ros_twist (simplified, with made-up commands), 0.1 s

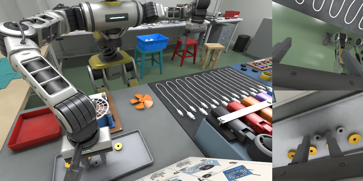R 571 -276 821, -1 0 -100, -21 -98 0, 36. L 266 381 972, 0 0 -100, 0 -100 0, 110. Base. Camera 789 -259 1223, -70 38 -60, 47 88 0

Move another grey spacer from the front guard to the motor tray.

right_twist: {linear: {x: -0.055, y: 0.021, z: 0.175}, angular: {x: 0.00, y: 0.00, z: 0.00}}
right_gripper: {position: 0.036}
left_twist: {linear: {x: 0.000, y: 0.000, z: 0.000}, angular: {x: 0.00, y: 0.00, z: 0.00}}
left_gripper: {position: 0.110}
cmd_vel: {linear: {x: 0.000, y: 0.000}, angular: {z: 0.00}}
